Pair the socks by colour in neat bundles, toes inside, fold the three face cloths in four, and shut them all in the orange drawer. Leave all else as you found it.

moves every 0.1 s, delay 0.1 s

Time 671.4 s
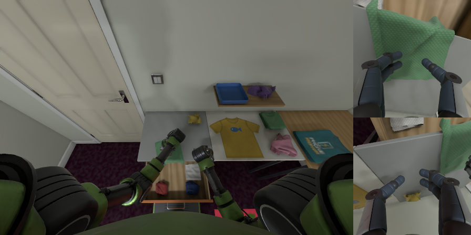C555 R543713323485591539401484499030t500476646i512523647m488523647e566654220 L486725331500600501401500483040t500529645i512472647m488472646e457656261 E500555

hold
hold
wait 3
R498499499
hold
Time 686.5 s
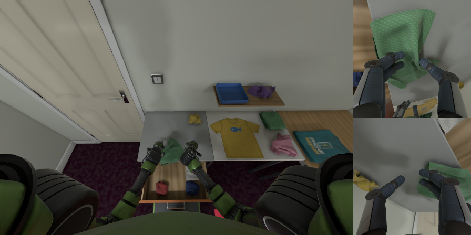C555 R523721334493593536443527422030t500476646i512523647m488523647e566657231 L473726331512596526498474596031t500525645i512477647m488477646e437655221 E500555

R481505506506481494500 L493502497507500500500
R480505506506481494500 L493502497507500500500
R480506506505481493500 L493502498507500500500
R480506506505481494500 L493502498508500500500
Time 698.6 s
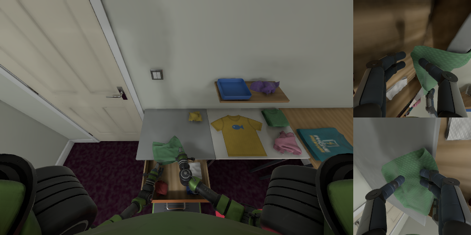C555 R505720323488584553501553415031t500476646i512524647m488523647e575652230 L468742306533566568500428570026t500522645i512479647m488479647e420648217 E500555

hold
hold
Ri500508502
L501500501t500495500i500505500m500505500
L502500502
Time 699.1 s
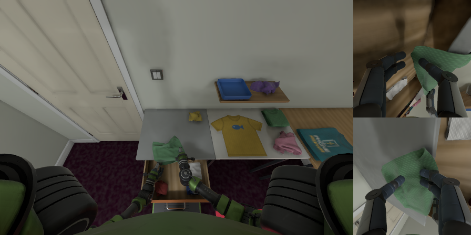C555 R505720323488584553501553415031t500476646i512524647m488523647e575652230 L468743306534565568500428569025t500522645i512479647m488479647e421648217 E500555

L503500504t500495500i500505500m500505500
L504500504t500495500i500505500m500505500
L503500504t500495500i500505500m500505500
L502499504t500495500i500505500m500505500
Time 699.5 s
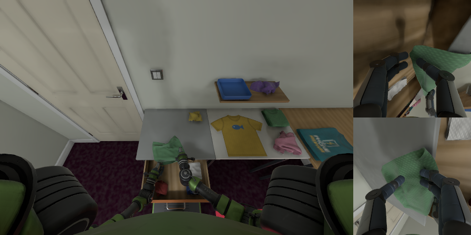C555 R505720323488584553501553415031t500476646i512524647m488523647e575652230 L470743308534565568500428569012t500515645i512485647m488486647e421648218 E500555

L501498504t500495500i500506500m500505500
Ri500507501 Lt500495500i500506500m500505500
L500498502t500495500i500506500m500505500
L500498502t500495500i500506500m500505500
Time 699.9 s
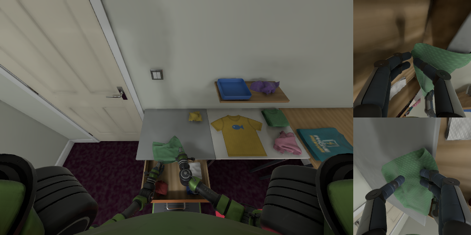C555 R505720323488584553501553415031t500476646i512524647m488523647e575652230 L470742309534565568500428569002t500510646i512491647m488490647e422649218 E500555

Lt500495500i500506500m500505500
Lt500495500i500506500m500506500
Lt500495500m500506500
Ri500507502 Lt500494497i500506497m500505498
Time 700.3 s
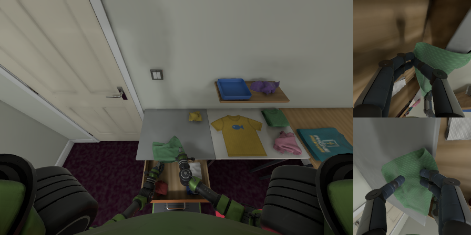C555 R505720323488584553501553415031t500476646i512524646m488523647e575652230 L470742309534565568500428569000t500505647i512496648m488496648e423649217 E500555

Lt500481490i500516492m500515493
Lt500471481i500524486m500523486
Lt500470479i500526485m500525485
Lt500472480
Lt500475482m500521487
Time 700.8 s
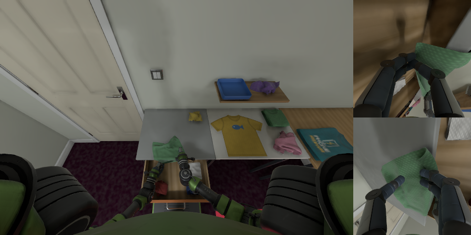C555 R505720323488584553501553415031t500476646i512524647m488523647e575652230 L470742309534565568500428569000t500499643i512501646m488500645e423649217 E500555

Li500522486
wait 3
L500498496
L499496493
L499495490
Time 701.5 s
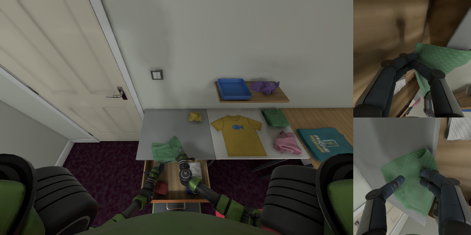C555 R505720323488584553501553415031t500476646i512524647m488523647e575652230 L470741308534565568500428569000t500499643i512501646m488501645e421648217 E500555

L498495489
L498494489
L498494489
hold
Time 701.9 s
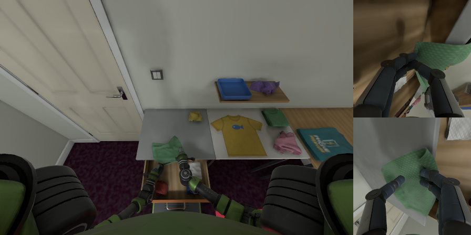C555 R505720323488584553501553415031t500476646i512524647m488523647e575652230 L469740305534565568500428569000t500499643i512501646m488501645e417647218 E500555

L499498496
hold
L500500499
Ri500506502
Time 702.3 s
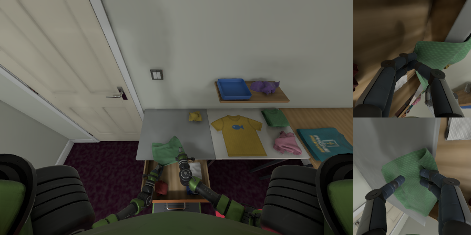C555 R505720323488584553501553415031t500476646i512524647m488523647e575652230 L469739304534565568500428569000t500499643i512501646m488501645e412646219 E500555

hold
hold
hold
R501502500 L501497498
L502494495501500500500
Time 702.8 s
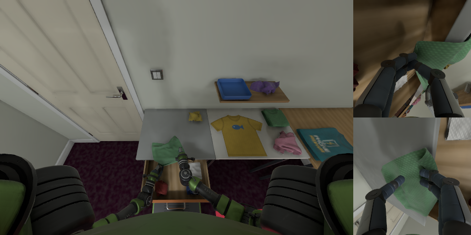C555 R505720323488584553501553415031t500476646i512523647m488523647e575652230 L469739304534565568500428569000t500499643i512501646m488501645e412646220 E500555

Ri500507501 L503490491501499500500
L503488489501499501500
L504487488501498502500
L504486487500498502500
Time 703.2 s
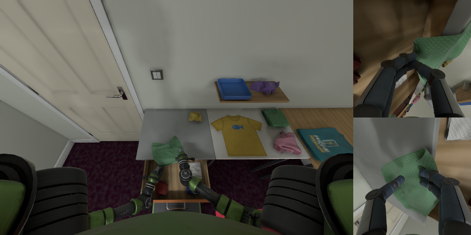C555 R507723320487584552502553415030t500476646i512523646m488523647e579654228 L473737297532564570498427568000t500499643i512501646m488501645e405647230 E500555

L505485487499498503500
L505485487498498503500
L505487489
L504489491499498502500
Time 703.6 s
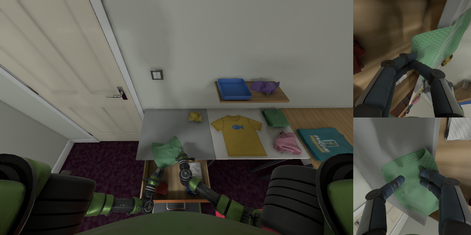C555 R505720323488584553501553415031t500476646i512523646m488523647e576652230 L471730296530566569500428569000t500499643i512501646m488501645e397643253 E500555

L503493494
L502496497
Ri500507502
hold
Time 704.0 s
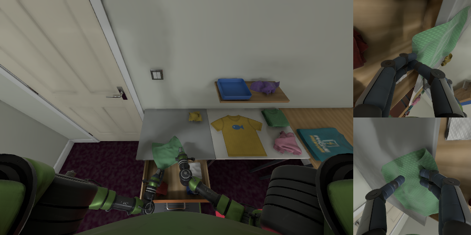C555 R505720323488584553501553415031t500476646i512523646m488523647e575652230 L472729295528567569500428569000t500499643i512501646m488501645e397643258 E500555

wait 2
R501497501499500499500t500496500i500511502m500504500
R502493503497499498500i500512502
R503490503494498497500i500512501
R504488502491497495500
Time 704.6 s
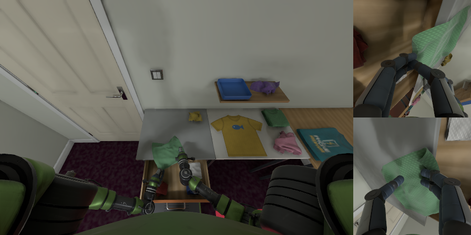C555 R505719324489585551502551414038t500472646i512530648m488526647e575652229 L472729295528567569500428569000t500499643i512501646m488501645e397643257 E500555

R506489498489493494500i500501500
R508491495488490493500i500494499
R511495491487488493500i500492499
R512499488487487492500
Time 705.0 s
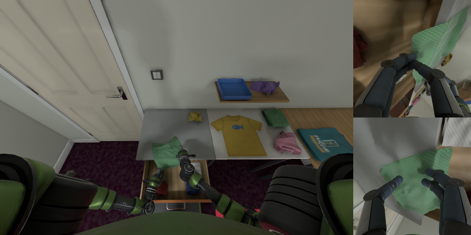C555 R507717323491592539512540409041t500472646i512532648m488527647e574651226 L472729295528567569500428569000t500499643i512501646m488501645e397643257 E500555

R512504488487487492500
R510509489488488493500
R508513492489490494500
R506515494491492495500
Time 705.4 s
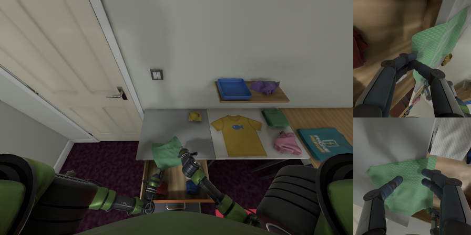C555 R511718319495597524527525407039t500472646i512528647m488527647e572651224 L472729295528567569500428569000t500499643i512501646m488501645e397643257 E500555

R505515496493494496500
R504514497
R502510498498498499500
hold
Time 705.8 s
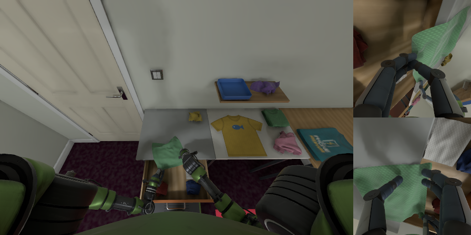C555 R512723317498599517534516407039t500472646i512527647m488527647e570652224 L472729295528567569500428570000t500499643i512501646m488501645e397643257 E500555

hold
hold
hold
R502499496502500501500t500505499i500496499m500497499
R503499493504501502500t500514496i500489497m500490497
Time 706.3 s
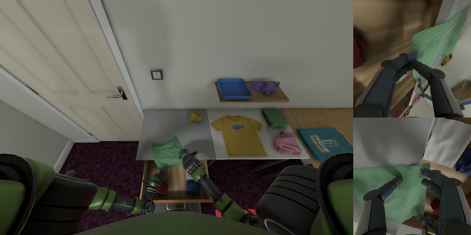C555 R512724317498599516534516407039t500472646i512527647m488527647e570652225 L472729295528567569500428569000t500499643i512501646m488501645e397643257 E500555

R504499489508501504500t500522492i500483495m500483495
R505500487512502506500t500520492i500484495m500483495
R506500485515503507500t500492503i500505502m500505502
R505500486514502507500
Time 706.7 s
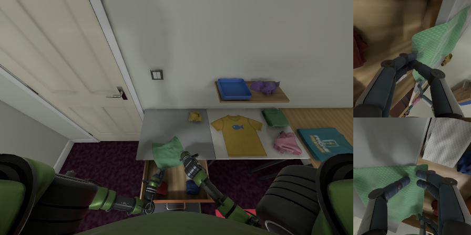C555 R514724314494596526531526409002t500492639i512512642m488512642e576649220 L472729295528567569500428570000t500499643i512501646m488501645e397643257 E500555

hold
R501499495505500503500
hold
R500500499t500499500
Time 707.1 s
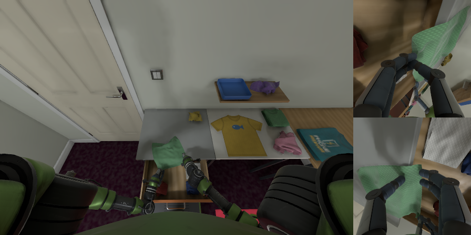C555 R514724312489593536529537412030t500476645i512523646m488524646e581647218 L472729295528567569500428569000t500499643i512501646m488501645e397643258 E500555

hold
hold
hold
R501500497502500501500
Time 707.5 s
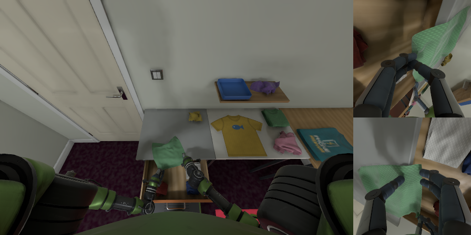C555 R514724312489593536529537412031t500475645i512523646m488524646e581647218 L472729295528567569500428569000t500499643i512501646m488501645e397643257 E500555

R502500494505501502500
R504501491509501504500
R504502488513502506500
R504503487516502508500
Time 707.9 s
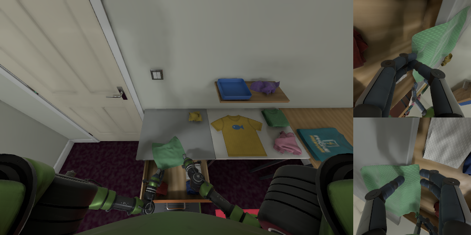C555 R515724310487590542527543414031t500475645i512523646m488524646e583646218 L472729295528567569500428569000t500499643i512501646m488501645e397643257 E500555

R503504487519502509500
R502504489520501509500
R501505491519501508500
R501505493516501507500
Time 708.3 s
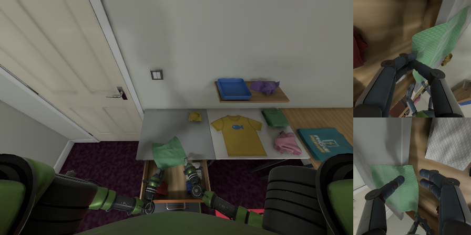C555 R516726306481577561520564426031t500475645i512523646m488524646e593645226 L472729295528567569500428569000t500499643i512501646m488501645e397643258 E500555

R500504495511501505500
R500502497507500503500
R500501498
hold
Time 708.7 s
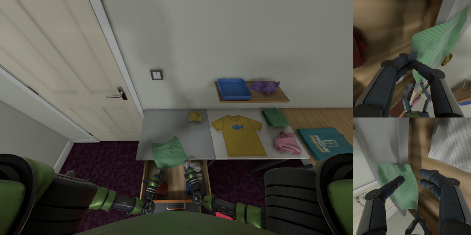C555 R516727305478569569516572432031t500475645i512523646m488524646e593646231 L472729295528567569500428570000t500499643i512501646m488501645e397643257 E500555

hold
hold
R500501502501502499500t500495500i500505500m500504500
R499503504503504499500t500493500i500507500m500507500
R499505508505506498500
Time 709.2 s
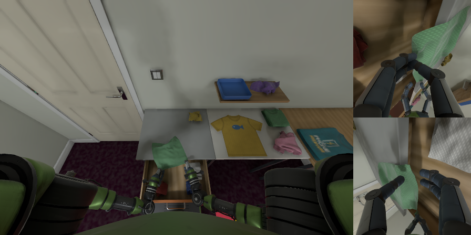C555 R516727305479569569516572433035t500473645i512525647m488525646e593646233 L472729295528567569500428569000t500499643i512501646m488501645e397643257 E500555

R498505510507507498500
R497505513507506499500
R497504515506505500500
R498502517
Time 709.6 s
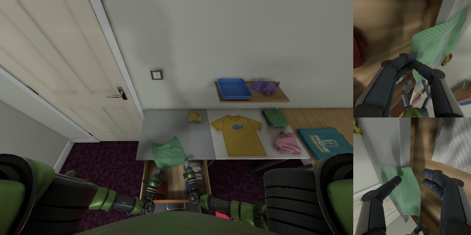C555 R516728309485564575513577437045t500468645i512530647m488531646e586649235 L472729295528567569500428570000t500499643i512501646m488501645e397643257 E500555

R498500518502503500500
R499497517
R499495515
R499492511500501500500
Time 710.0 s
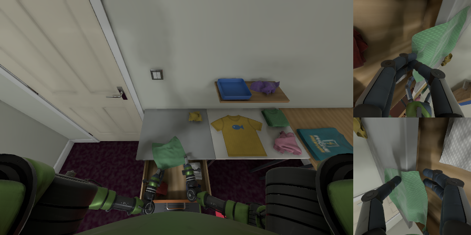C555 R515728314487562577511578439045t500468645i512530647m488531646e583650233 L472729295528567569500428569000t500499643i512501646m488501645e397643257 E500555

R499489507499501500500
R500489503
R500490501
R500493501
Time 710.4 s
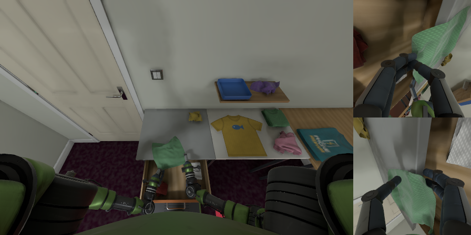C555 R515725317488563577510578438045t500468645i512531647m488531646e582650230 L472729295528567569500428569000t500499643i512501646m488501645e397643257 E500555

hold
hold
R500499500i500497500
Ri500496500
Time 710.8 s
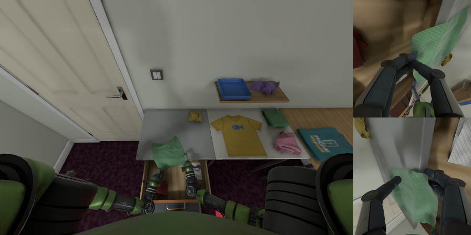C555 R515724317488563577510578438046t500468645i512533647m488531646e583650230 L472729295528567569500428569000t500499643i512501646m488501645e397643258 E500555

hold
R499499499t500505500i500499499m500495500
R498497497
R496496496500499500500t500505500
R496496496t500505500i500501500m500496500
R497497496t500505500m500496500
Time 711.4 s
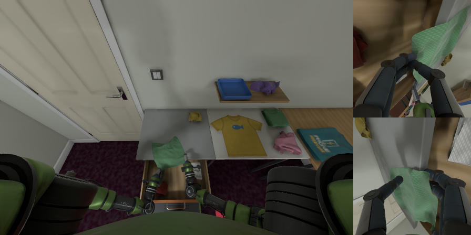C555 R514723317487563577510578438039t500473645i512532646m488527646e583650230 L472729295528567569500428569000t500499643i512501646m488501645e397643257 E500555

R498497496t500505500m500496500
R500497496t500505500m500496500
R500497496t500505500m500496500
R501498497t500505500m500496500
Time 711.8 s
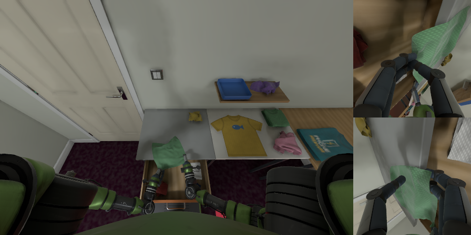C555 R513722316487563576511578438031t500479645i512533646m488522646e585649231 L472729295528567569500428569000t500499643i512501646m488501645e397643257 E500555

R501500497t500505500m500496500
R501502497t500505500m500496500
R501503496t500505500m500496500
R500504496t500505500m500496500
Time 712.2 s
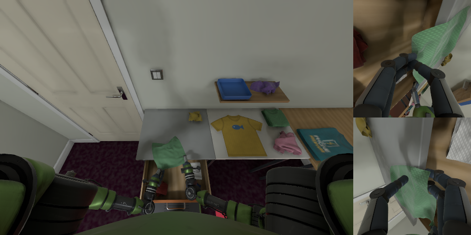C555 R514722315487563576511578438024t500484645i512533646m488518646e585649232 L472729295528567569500428569000t500499643i512501646m488501645e397643257 E500555

R500504497t500505500m500496500
R500503497t500505500m500496500
R501503497t500505500m500496500
Rt500505500m500496500
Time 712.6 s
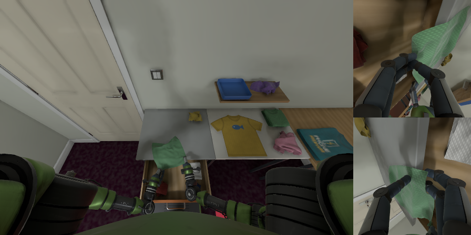C555 R514724314487563577511578438016t500490645i512533646m488514646e585649233 L472729295528567569500428569000t500499643i512501646m488501645e397643257 E500555

Rt500505500m500496500
Rt500505500m500495500
Rt500505500m500495500
Rm500495500
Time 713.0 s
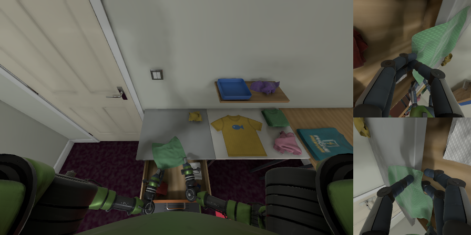C555 R514724313487563577511578438008t500496646i512533646m488509646e585649233 L472729295528567569500428569000t500499643i512501646m488501645e397643257 E500555

Rm500494500
Rm500493499
Rm500492499
Rt500508496i500496500m500493497
Rt500519489i500486498m500484492
Rt500529480i500477494m500475486
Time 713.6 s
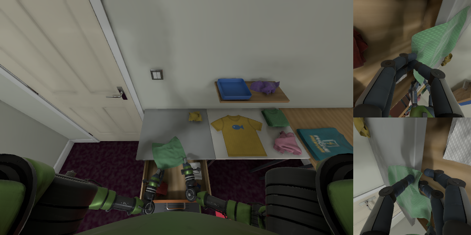C555 R514724313487563576511578438005t500497646i512531646m488507648e585649233 L472729295528567569500428569000t500499643i512501646m488501645e397643257 E500555

Rt500530479i500477493m500473484
Rt500525481m500472484
Rt500524482
Rt500523483
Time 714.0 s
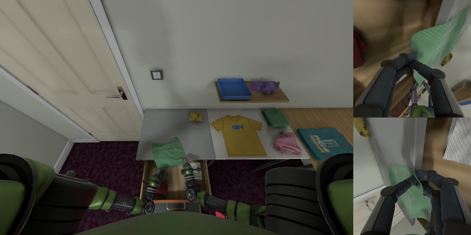C555 R514724313487563577511578438000t500504643i512517643m488507648e585649233 L472729295528567569500428569000t500499643i512501646m488501645e397643257 E500555

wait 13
R501495499499500500500 L500495501499500500500
R501490499497501500500 L501489503498500500500
R502484499495501500500m500472484 L501482506496499501500
R502479500493501500500 L501476508495499501500
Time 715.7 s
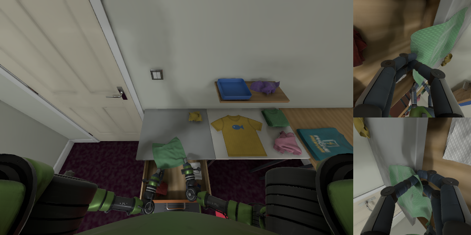C555 R514722313488565575510576436000t500504642i512517643m488507648e587649232 L472726296528568568500430571000t500499643i512501646m488501645e394642253 E500555

R503476500491501501500 L501471510494499501500
R504473500490501501500 L501468512494499501500
R504471502490501501500 L502467514493499501500
R504471504489501501500 L502467516493499501500
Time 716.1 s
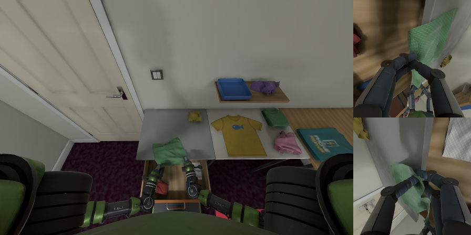C555 R515715313488572569509570429000t500504642i512517643m488508648e590647228 L472718299526573563500435576000t500499643i512501646m488501645e390639239 E500555

R504471506490501502500 L501468518492499501500
R504470507490501502500 L501468519492499502500
R504470509490501502500 L501468520492499502500
R503470509490501502500 L502468521492499501500
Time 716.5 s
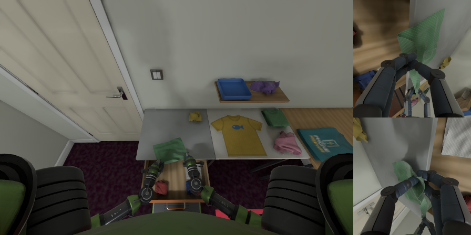C555 R517705315487580558506559420000t500505642i512517643m488507648e590644219 L473707305523580556500443582000t500499643i512501645m488501645e397637213 E500555

R503471510490501502500 L502469522492499501500
R503471511490501502500 L502469522492499501500i500521487
R503472513490501502500 L502469523492499501500t500481486i500516490m500517490
R502472514491501502500 L502470524492499501500
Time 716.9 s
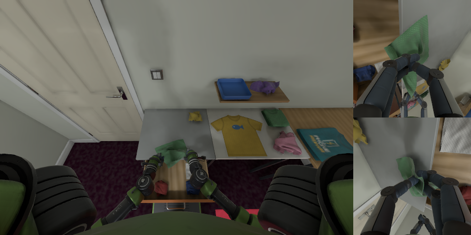C555 R520698315486586549505550413000t500505642i512517643m488507648e588647212 L476699308520585548498451587000t500494640i512507642m488505643e413641201 E500555

R502473516491501501500 L501472524492500501500t500512505i500489504m500491504
R501474518492501501500 L501473525492500501500
R501475520492500501500 L501473525493500501500t500510505
R501475520492500502500 L501473525493500502500
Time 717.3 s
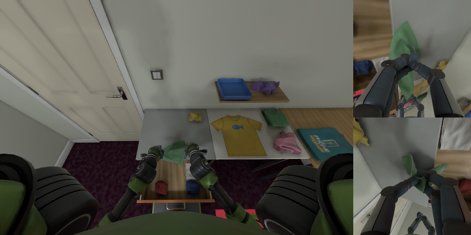C555 R521689321485590540503541409000t500505641i512517643m488508648e580650212 L476691316519589541497459591000t500497641i512504643m488504643e424646202 E500555

R501475520492500502500 L501474525492500502500t500506503i500493503m500494503
R501475520493500502500 L501474525492501501500t500509504i500491504m500492504
R501475521493500501500 L501474526492501501500m500491504
R501476522493500501500 L501475526493500501500t500510503i500490504
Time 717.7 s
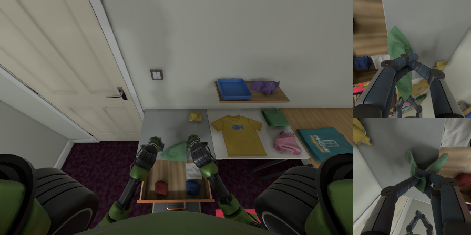C555 R518680330484593534501535406000t500505641i512517643m488507648e569650219 L474681327518592534499466594000t500497642i512504643m488503643e427648213 E500555

R500477524493500501500 L500476527493500501500
R500479525494500501500 L500478528494500501500
R500480527495500500500 L500480530495500500500t500509503
R500482528495500500500 L500481531496500500500
